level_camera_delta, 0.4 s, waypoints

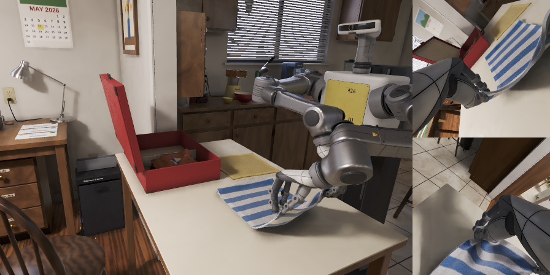R 399 401 751, -7 99 13, 46 15 -88, 0, tips 18 45 135, 27 55 136, 2 53 136, -11 49 131. L 216 401 651, -31 95 2, 46 17 -87, 0, tips 17 -44 135, 27 -55 136, 4 -53 135, -11 -51 132. Base. Camera 522, 1 30 95, 100 -3 0

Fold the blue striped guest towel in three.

R512503487491500495500t504535483i494481490m503489494r500502501 L510505480500500500500t504468484i493521490m501509494r500499500 B500500500
